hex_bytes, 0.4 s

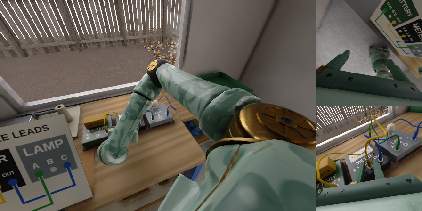R -133 451 383, 4 44 90, 100 1 -5, 23. L -505 187 -82, 5 100 -4, 62 0 79, 110. Base. Head -52 41. Camera 520, 0 65 76, 100 0 0

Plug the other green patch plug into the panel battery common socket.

95C7FA648800800800C9E800800800800800800000800800800800800
